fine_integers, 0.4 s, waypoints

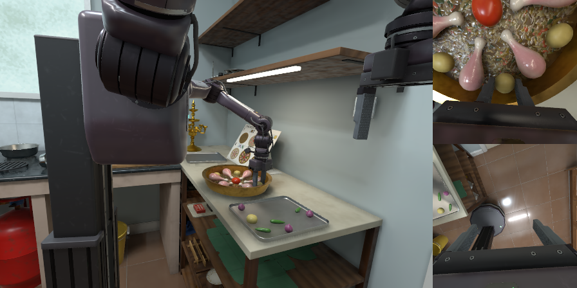R 421 -290 374, 0 0 -100, 0 -100 0, 110. L 496 376 44, -1 0 -100, 91 42 -1, 39. Base. Camera 120 -542 410, 17 97 -19, 99 -16 5
42100,-28992,37399,31408,-1,-31,11000,49600,37577,4435,-16845,-26474,89,3885,0,0,0

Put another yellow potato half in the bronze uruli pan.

42060,-29087,37386,31424,-1,-33,11000,49561,37604,3157,-16842,-26467,106,4585,-5,23,3
